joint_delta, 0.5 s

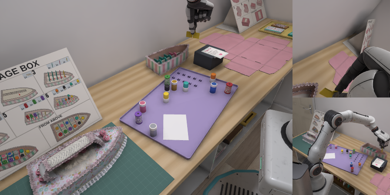R joints 33 27 87 -65 63 72, 556 -483 173, 0 -10 -99, -11 -99 10, 0, tips 21 57 176, 23 75 178, 9 64 89, -14 61 79, -31 59 72. Torso joints 485. Base. Camera 326 534 570, 36 -68 -64, -90 -42 -5

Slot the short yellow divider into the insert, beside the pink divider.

R448690248441771533500t501511496i502488496m500499500r500500500l501500500 B500500500
